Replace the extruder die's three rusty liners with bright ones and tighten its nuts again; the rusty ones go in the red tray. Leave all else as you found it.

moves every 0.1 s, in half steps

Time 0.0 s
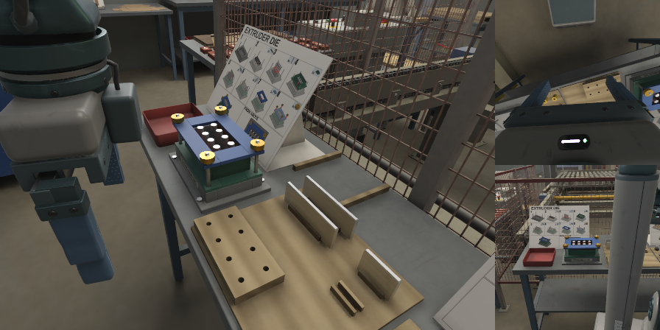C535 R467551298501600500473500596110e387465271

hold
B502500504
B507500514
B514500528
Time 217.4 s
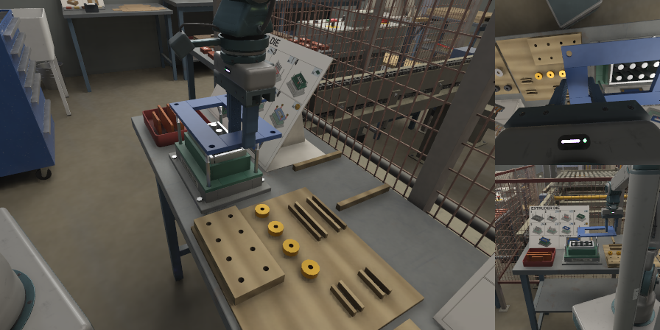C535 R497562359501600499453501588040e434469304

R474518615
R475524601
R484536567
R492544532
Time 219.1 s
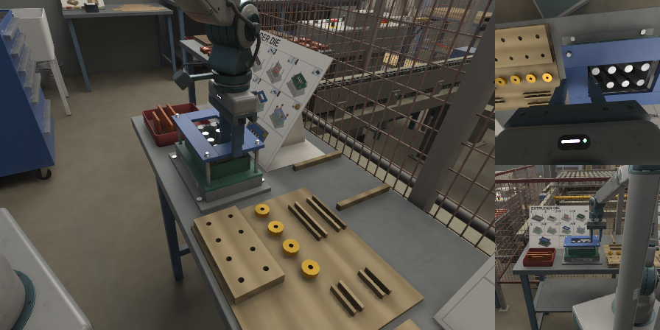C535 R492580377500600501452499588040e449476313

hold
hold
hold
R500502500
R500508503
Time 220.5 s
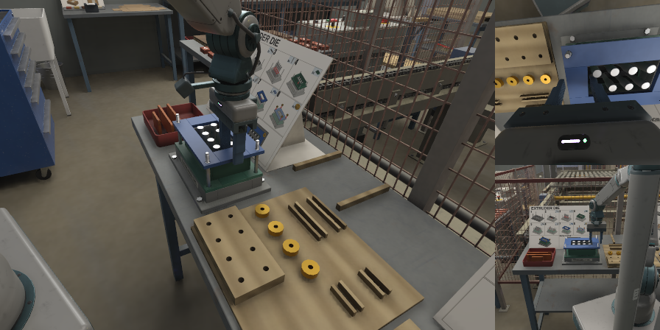C535 R492583377500600501452499588044e451477314

R499472499500490500500
R506462489500472500500
R519462471500444500500e500494465
R537482443500418500500
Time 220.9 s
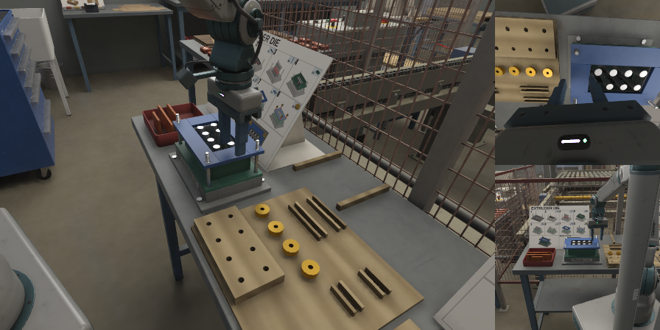C535 R493577375499600501436499577044e450476311

R555508418500404500500
R561532404500400500500
R566542399500398500500
R566544399501398499505e547528428
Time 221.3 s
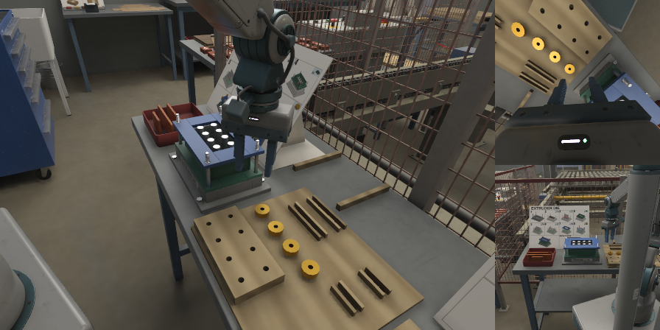C535 R505581357499600500402499520044e455478299

R566542399501400499500e549534421
R566542399501400499497
R566542399501400499500
R562544408501404499500
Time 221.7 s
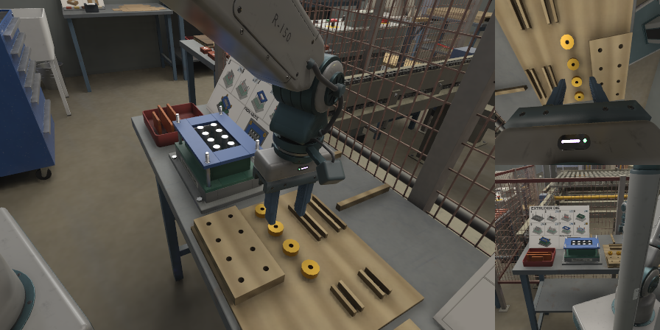C535 R518590337500600501412500453045e465486283

R555544421500414497500
R537540446500430497500
R521534469499452499500
R509524489500472500500
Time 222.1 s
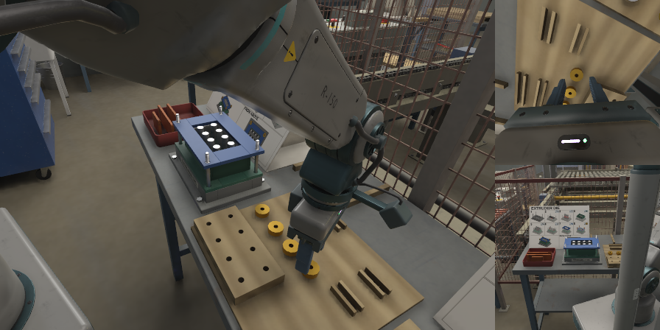C535 R527598324500600501445501416045e471494273

R503514497500488500500
hold
hold
hold
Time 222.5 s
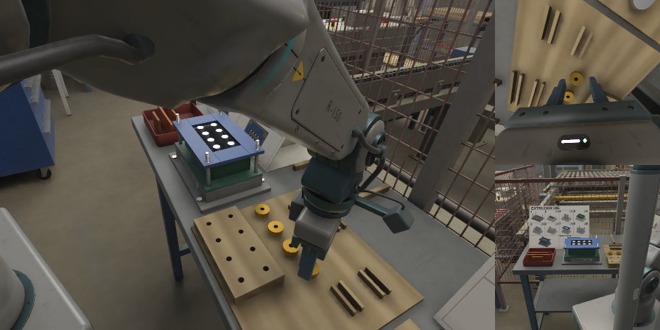C535 R527600324500600501450501414045e472495272

R501512501
R503524503499500499500e514516500
R504532504
R503528503
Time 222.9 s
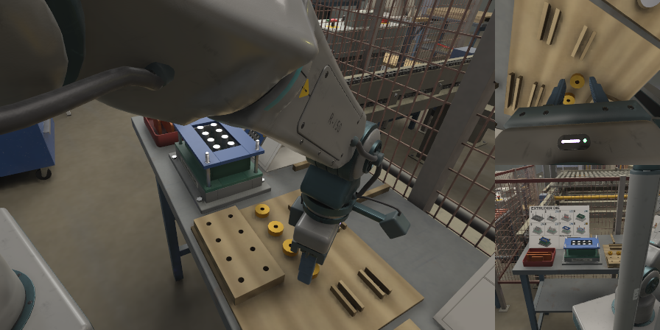C535 R527604324500600500450500414045e474498272

R500516500
hold
hold
R500498500500500500473
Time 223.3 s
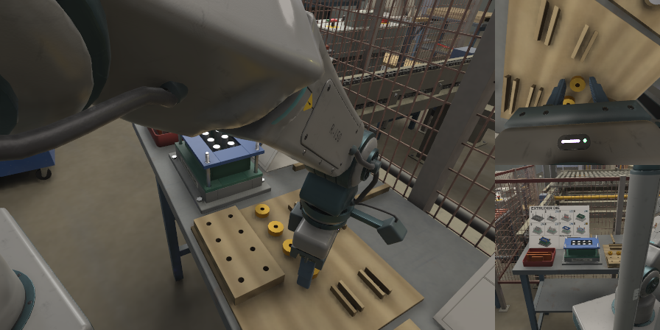C535 R527606324501600500450500414045e475499272

hold
hold
hold
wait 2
R499480501500498500500
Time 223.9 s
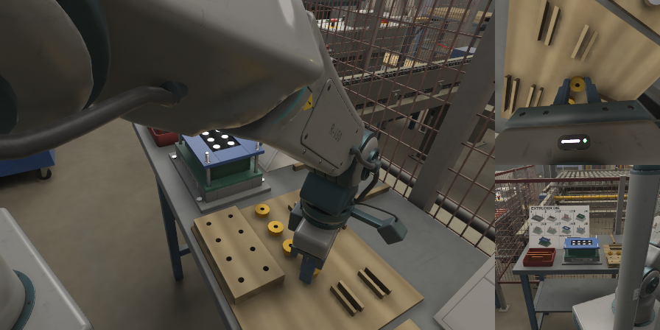C535 R527606324500600500450500414028e475499272

R494460506500492500500
R477436519500480500500
R457426536500468500500
R435428556500460500500
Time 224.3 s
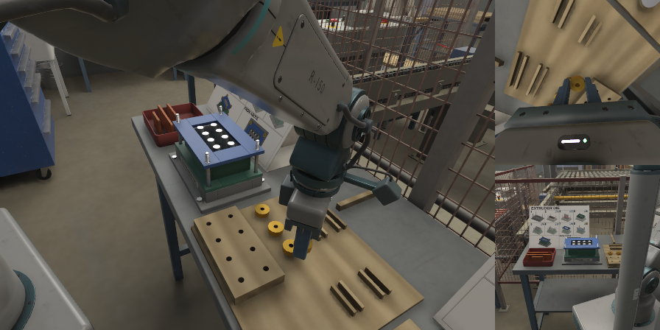C535 R522593329501600500464501407028e469493273

R419436569500458500500
R410444577499458501500e465466522
R409444578499458501500e470470520
R409446578501458501500
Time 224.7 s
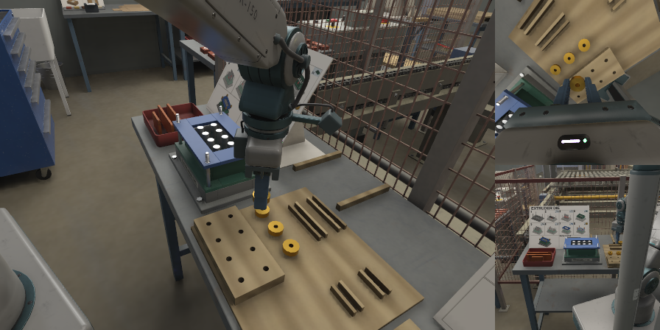C535 R504581345501600500492500400028e462485277

R410444577501460501500
R409446578501460501500
R410448577499458501500
R417464570499458501500
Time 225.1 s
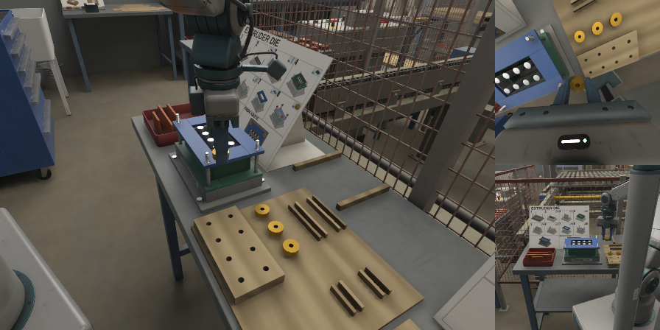C535 R486571360501600500521500402028e456480283

R430484560500460500500
R455508540501468501500
R478522521501478501500
R494518506
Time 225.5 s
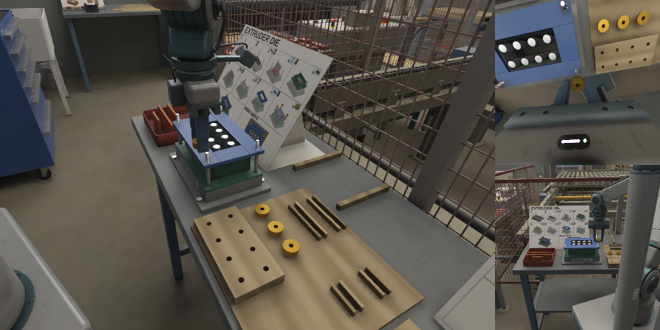C535 R478572367500600500540500408028e458481287

R500508500500496500500
hold
hold
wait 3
R504502502
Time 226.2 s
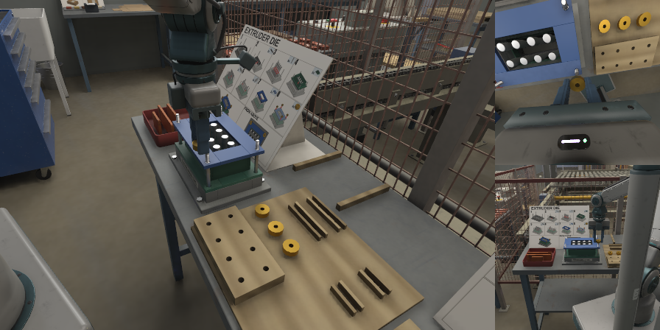C535 R478573367500600500541500409028e459481287

R507504504
R510506505
R510506505
R510504505501500499500
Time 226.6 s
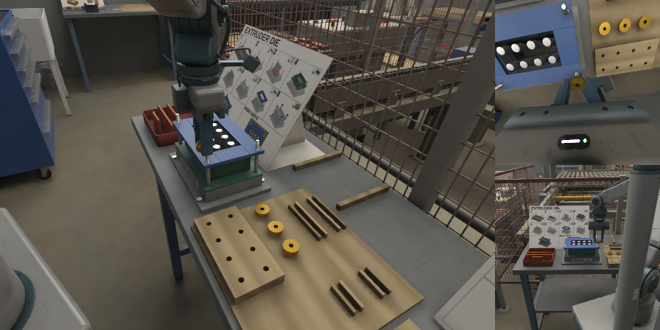C535 R480574368500600500541500409028e461482288

R507506504
R504510502
R500512500
R500512500
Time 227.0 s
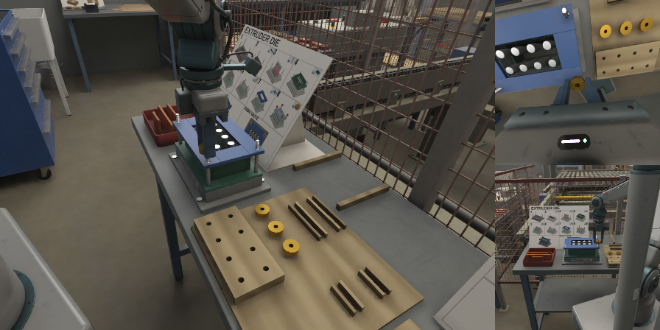C535 R481576368501600501541500409028e462483289

R500512500
R500512500
R500512500
R500512500
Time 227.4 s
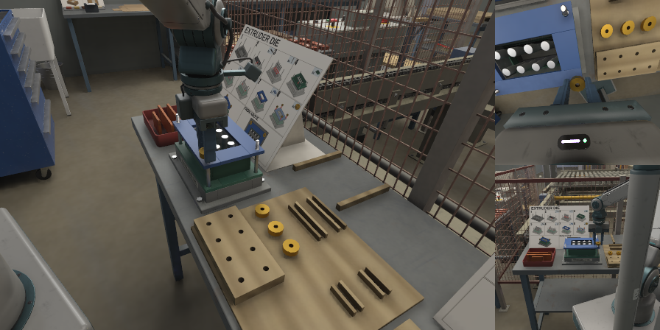C535 R481578368501600501541500409028e463484290

R500510500
R500506500
R500500500
hold
hold
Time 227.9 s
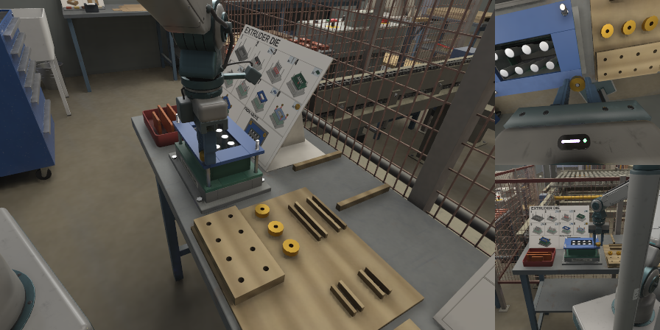C535 R481579368501600500541500409028e463484290

hold
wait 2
R499500501500548500500
R499502501500596500500
R499502501500622500500
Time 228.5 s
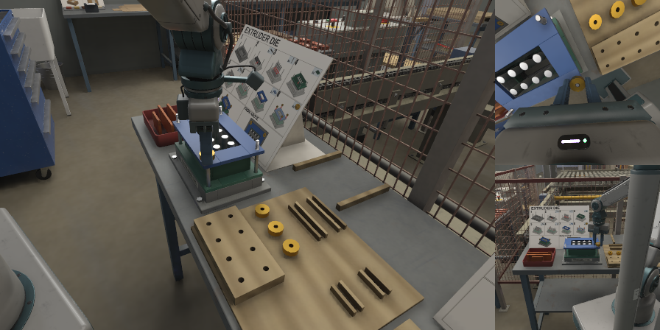C535 R481579368501600500501500400028e459481293

R499502501500622500500
R499502501500622500500
R499502501500624500500
R499502501500624500500e467484529
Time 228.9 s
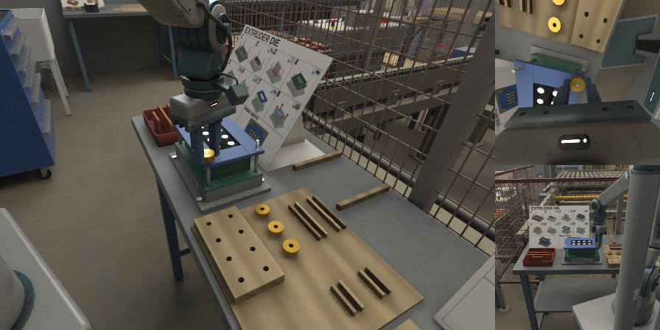C535 R481579368501600500425501434028e449475300

R499502501500624500500
R499502501500622500500
R500502503500622500500
R500502503500622500500
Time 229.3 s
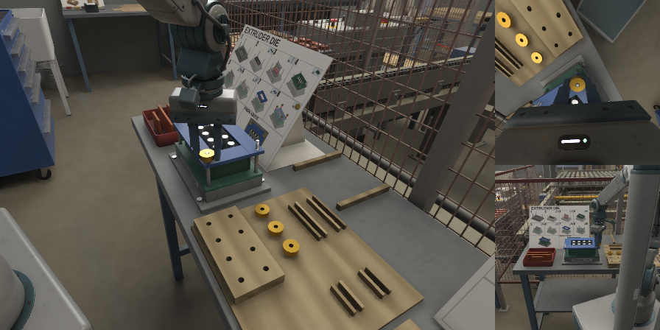C535 R481579368501600500401500512028e443472305

R500502503500624500500
R500502503500624500500
R500502503500624500500
R500502503500622500500e490498510
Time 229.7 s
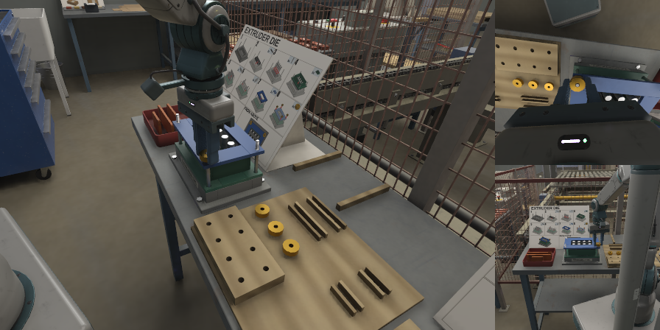C535 R481579368501600500444500583028e438471309

R500502503500622500500
R500502503500622500500
R500502503500624500500
R499502501500624500500
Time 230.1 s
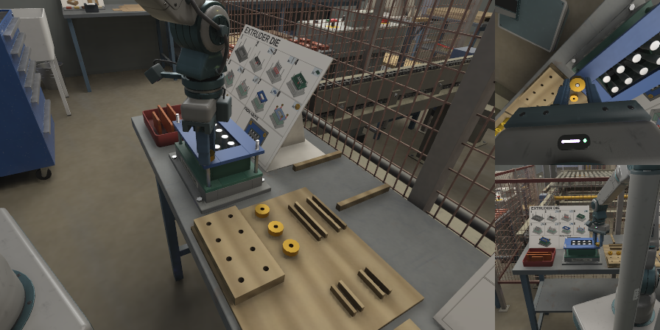C535 R481579368501600500525499597028e436470311

R499502501500624500500
R499502501500622500500
R499502501500622500500
R499502501500622500500
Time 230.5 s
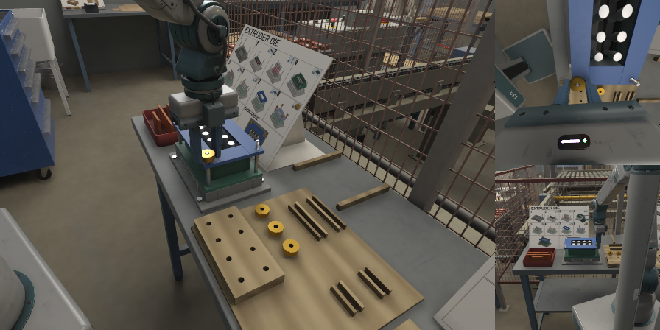C535 R481579368501600500589499545028e433470314

R499502501499616501500
R499502501501576501500
R499502501500532500500
hold
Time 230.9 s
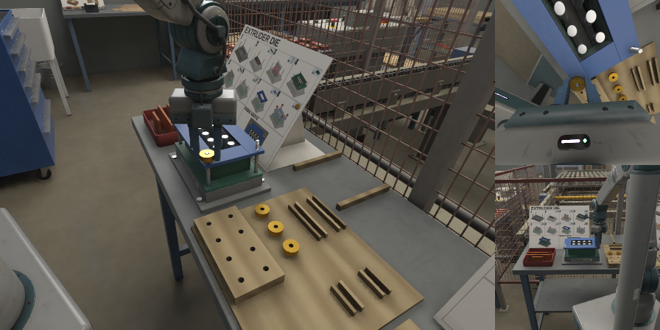C535 R481579368501600500600499502028e432470315

hold
hold
R500500500500500500500
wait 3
R499500501500450500515
R499502501500400500511
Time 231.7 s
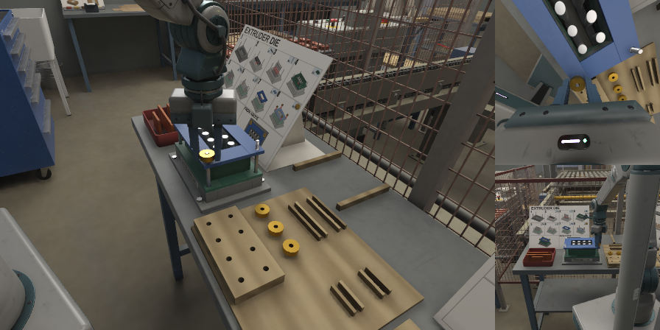C535 R481579368501600500599499512043e432470315

R499502501500374500500
R500502500501374501500
R500500500500372500500
R501500499500372500500
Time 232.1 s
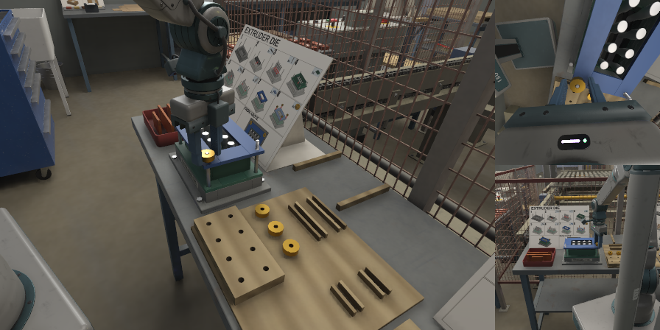C535 R481580369500600501555499584039e433470314

R500500500500372500500e516502488
R500500500500372500500
R500500500500372500500
R500500500500374500500
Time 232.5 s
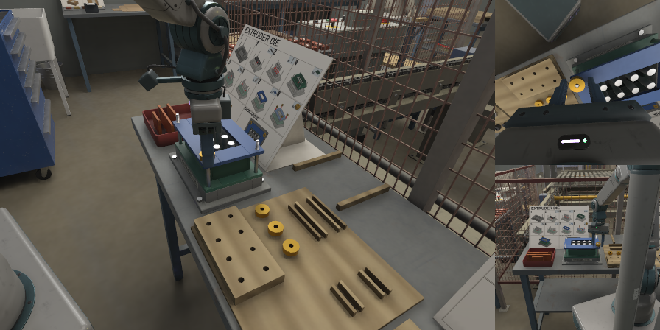C535 R481580368500600501470500595039e436470311

R500500500500374500500
R501500499500372500500e519506482
R500500500500372500500
R500500500500374500500
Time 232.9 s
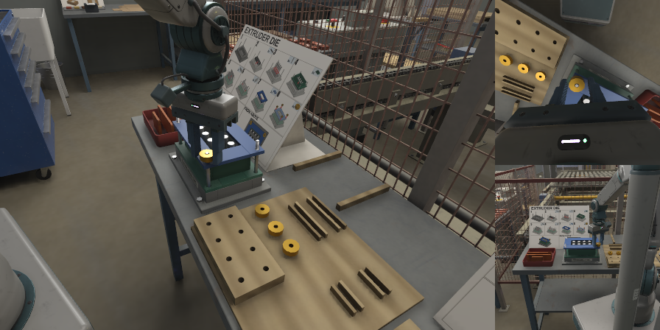C535 R481580368500600500408500538039e439471308

R500500500500374500500
R500500500500372500500
R500500500501372501500e529510475
R500500500500372500500
